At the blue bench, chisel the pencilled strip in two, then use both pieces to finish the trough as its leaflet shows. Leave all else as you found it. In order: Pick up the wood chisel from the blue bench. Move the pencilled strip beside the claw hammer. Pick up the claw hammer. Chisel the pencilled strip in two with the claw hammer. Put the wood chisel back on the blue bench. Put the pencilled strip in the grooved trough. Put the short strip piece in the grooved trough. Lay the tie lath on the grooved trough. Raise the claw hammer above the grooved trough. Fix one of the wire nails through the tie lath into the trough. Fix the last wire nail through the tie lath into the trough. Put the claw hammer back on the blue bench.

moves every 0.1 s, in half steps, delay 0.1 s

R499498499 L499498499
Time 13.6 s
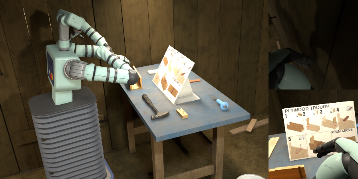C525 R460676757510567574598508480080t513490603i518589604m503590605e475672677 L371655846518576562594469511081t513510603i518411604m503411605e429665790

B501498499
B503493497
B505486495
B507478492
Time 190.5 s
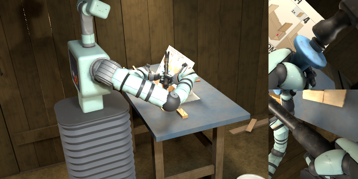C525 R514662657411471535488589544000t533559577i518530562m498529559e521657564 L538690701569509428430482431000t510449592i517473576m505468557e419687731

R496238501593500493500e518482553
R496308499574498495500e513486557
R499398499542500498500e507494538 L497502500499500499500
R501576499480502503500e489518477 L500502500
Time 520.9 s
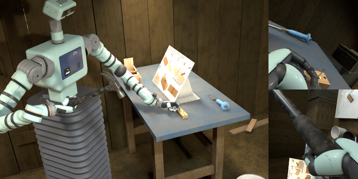C525 R418642562543468584575565487000t533556580i518529562m498529560e317666557 L542728666539524411408500460000t514465590i516458591m506463558e456683737

L504496504
L506496506
hold
L500496503
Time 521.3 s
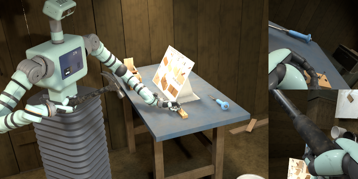C525 R418642562543468584575565487000t533556580i518529562m498529560e317666557 L544728666539524411408500460000t514465590i516458591m506463558e457683736

L497488503
L496478501
L494472500
L494464500
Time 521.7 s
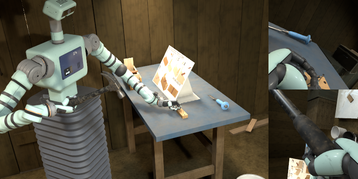C525 R418642562543468584575565487000t533556580i518529562m498529560e317666557 L544726666539524411408500460000t514465590i516458591m506463558e456683738

L496470501
L496484501
hold
hold
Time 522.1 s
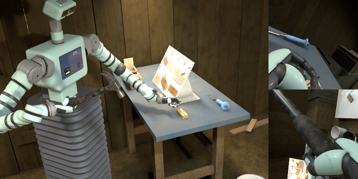C525 R418641562543468585575565487000t533556580i518529562m498529560e317666557 L543721666539524411408500460000t514465590i516458591m506463558e455682740

L497470489
L492442474
L488436467
L486442463496500501500
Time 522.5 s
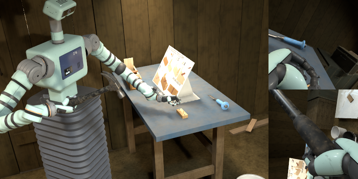C525 R418641562543468584575565487000t533556580i518529562m498529560e317666557 L542715663539524411408500460000t514465590i516458591m506463558e456681742

L486448457489498503500
L487452452483494505500
L482456447480494505500
L482456447480494505500
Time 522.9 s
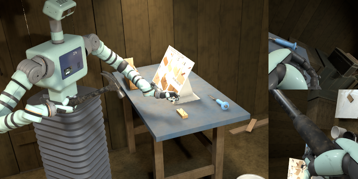C525 R418642562543468584575565487000t533556580i518529562m498529560e317666557 L539704654541518410409494458000t514465590i516458591m506463558e460678741

L482458447480494505500
L482458447477494505500
L482458447479494504500
L484460452482494504500
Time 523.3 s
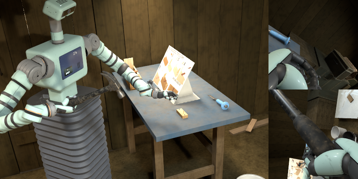C525 R418642562543468584575565487000t533556580i518529562m498529560e317666557 L536695641544506410412484455000t514465590i516458591m506463558e461681733

L489474472489496503500
L496488493496500501500
hold
hold
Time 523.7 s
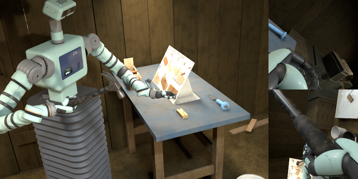C525 R418642562543468584575565487000t533556580i518529562m498529560e317666557 L534689634547499412414478455000t514465590i516458591m506463558e461683727

hold
hold
B500501503
B498504510
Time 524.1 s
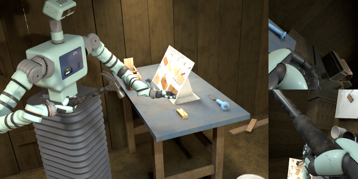C525 R418642562543468584575565487000t533556580i518529562m498529560e317666557 L534689634546499411414478455000t514465590i516458591m506463558e461683727

B494509521
B491514533
B488519544
B486522553
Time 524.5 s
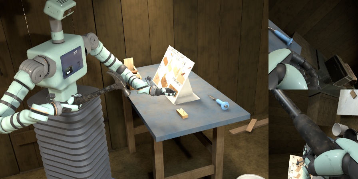C525 R424642568538467587576565491000t533556580i518529562m498529560e323666558 L535689647552500414417478450000t514465590i516458592m506463558e457683737

B484525561
B482528567
R496494501494500494500 B480530572
R496494504 B479531576
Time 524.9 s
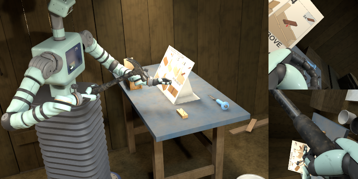C525 R439642591521467592576565505000t533556580i518529562m498529560e341666562 L534689689566499425427478435000t514465590i516458592m506463558e440683762

B478532577
B478532577
B479531575
B481530571
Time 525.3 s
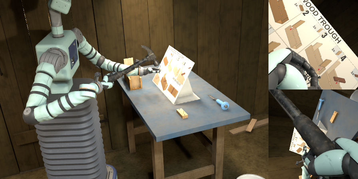C525 R451642623499468595573565523000t533556580i518529562m498529560e363666572 L520689741582499443444477420000t514465590i516458592m506463558e413683790

B482527565
L499498499500498500500 B484524558
B486521550
B489517541
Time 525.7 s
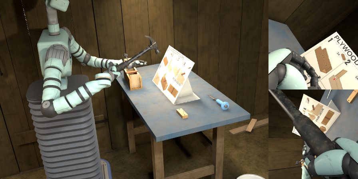C525 R455641653480468593567565537000t533556580i518529562m498529560e380666585 L500690782592499461462477410000t513465590i516458592m506463558e385683808

B492513530
B495508519
hold
hold
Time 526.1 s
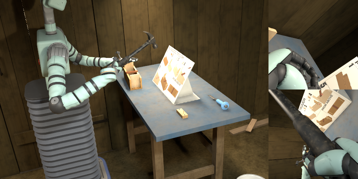C525 R455641667471469590563565543000t533556580i518529562m498528560e387666592 L486690800595499470471477407000t513465590i516458592m506463558e370683814

hold
hold
R493492504503500492500
hold
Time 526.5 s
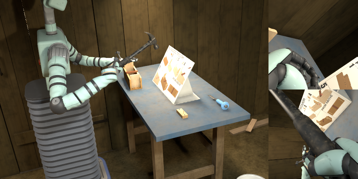C525 R456642666471468590563565543000t533556580i518529562m498529560e387666592 L487690799596500470471478407000t513465590i516458592m506463558e370683814

hold
hold
hold
R492502544500492492500 L494512506497498500500
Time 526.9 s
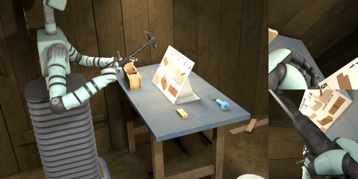C525 R455642667471468590563565544000t533556580i518529562m498529560e387666592 L487689800596499470471477407000t513465590i516458592m506463558e370683814

R487508590500482492500 L489526511494496500500
R486510609497478491500 L488532517493496501500
R486510609497478491500 L488534517493496501500
R484512604497480491500 L488532514493496501500
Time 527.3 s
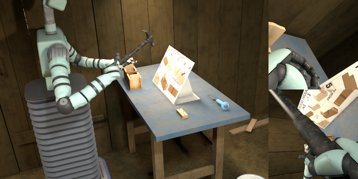C525 R454644682461468586558565550000t533556580i518529562m498529560e397668595 L485695801596499473473474407000t513465590i516458592m506463558e368685813

R484512602497482491500 L489530511494494503500
R484510602499482490500 L493524507496496501500
R486512603500480492500 L494518503
R486512603499480493500 L496514501
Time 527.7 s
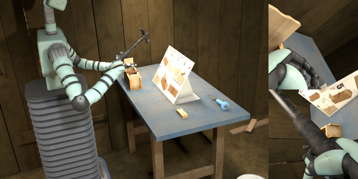C525 R451648704447470580550565557000t533556580i518529562m498529560e414671605 L484702804597499476477470408000t513465590i516458592m506463558e366687810

R486512606497480491500 L497512503
R486512606499482490500 L497512500
R486510603500482492500e552514594 L497510500
R484510602500482492500e545510598 L497504500
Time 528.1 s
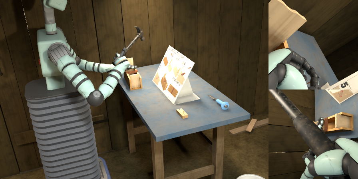C525 R449652727435472571540567563000t533556580i518529562m498529560e429673621 L484706804597499476477470408000t513465590i516458592m506463558e366688809

R484512602500480492500e542502598
R486518597500480492500e537496595
R487528585500482494500e526496584
R489548561492490500500e512498558
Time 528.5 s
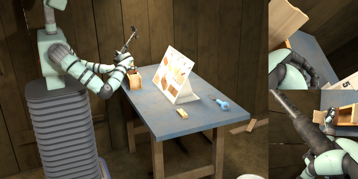C525 R446656749424474560530568567000t533556580i518529562m498529560e439674643 L484707804597499476477470408000t513465590i516458592m506463558e366688808

R491568534480498505500e502500531
R494584511473502509500e497504511 L496496496500500500500
R496586499474502508500e494506506
R497552497486502503500e496506504
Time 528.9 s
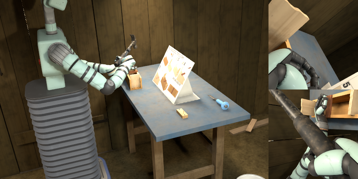C525 R445671758423477560520580557000t533556580i518529562m498529560e441673651 L484707805597499476477469408000t513465590i516458592m506463558e366688808

R496512499e499502501 L499494499
Re499502501
R496494499
R497494497509500494500
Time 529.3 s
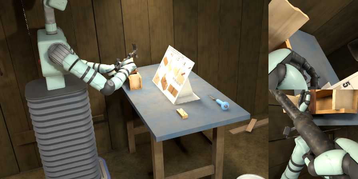C525 R445679758424479562517585549000t533556580i518529562m498528560e441674652 L484707804597499476477469408000t513465590i516458592m506463558e366688808

hold
R499494499509500494500 L499496496
R497494500509500494500
R496494499509500494500
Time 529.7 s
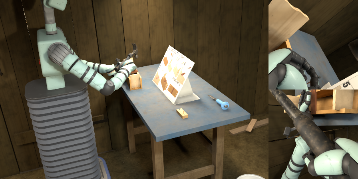C525 R445679758425478562517585550000t533556580i518529562m498528560e440674652 L484707804597499476477469408000t513465590i516458592m506463558e366688808

hold
hold
hold
L497498497499500501500
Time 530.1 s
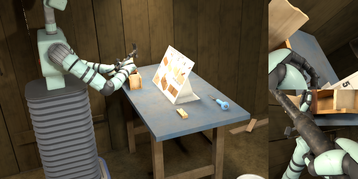C525 R445679758425478562517584551000t533556580i518529562m498528560e440675652 L484707804597499476477469408000t513465590i516458592m506463558e366688808

L497500497
L497500497500500503500
L497500497499500504500
L499498499
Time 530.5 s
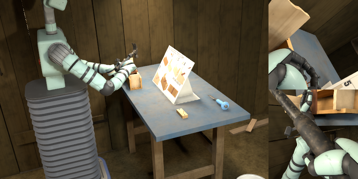C525 R445679758425478562517584551000t533556580i518529562m498528560e440675652 L484707804597501476477468408000t513465590i516458592m506463558e366688808

hold
hold
L499498499
L499500499
hold
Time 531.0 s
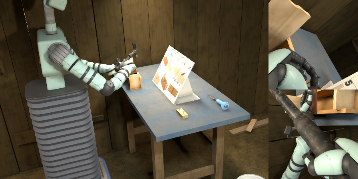C525 R445679758425478562517584551000t533556580i518529562m498528560e440675652 L484708804597501476477467408000t513465590i516458592m506463558e366688809

Lt502496498i501504498
hold
hold
R499404501536500482500
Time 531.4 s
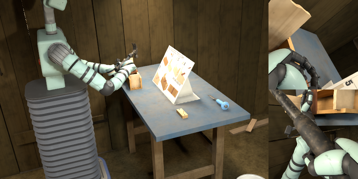C525 R445679758425478562517584551000t533556580i518529562m498528560e440675652 L484708804597501476477467408000t514466590i517458592m506463558e367688809

R499312501564502468500
R497280500576502460500
R496320499564500468500
R497514497503502500500
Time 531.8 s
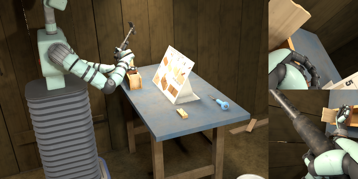C525 R445647758421471554529559575000t533555580i518529563m498528560e443672653 L484708804597501476478467408000t514466590i518458592m506463558e367688809

R497722497439502534500e472532471
R500820494407502551500e472532494
R499788493412500544500e485516528
R494554494482500504500e500502506
